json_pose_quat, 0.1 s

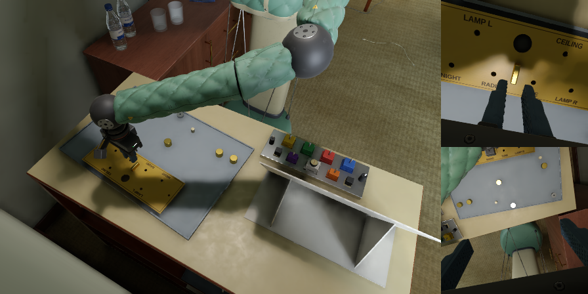R 736 -84 1364, 0 0 -100, 0 -100 0, 110. L 917 -37 915, -1 0 -100, -3 -100 0, 20. Camera 1184 457 1660, -49 -30 -82, -53 85 1
{"right": {"position": [0.736, -0.084, 1.364], "rotation": [0.000, 1.000, 0.000, -0.001], "gripper": 0.110}, "left": {"position": [0.917, -0.037, 0.915], "rotation": [0.000, -1.000, 0.017, 0.005], "gripper": 0.020}}

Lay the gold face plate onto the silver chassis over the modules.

{"right": {"position": [0.736, -0.083, 1.364]}, "left": {"position": [0.922, -0.040, 0.906], "rotation": [0.000, -1.000, 0.016, 0.001]}}
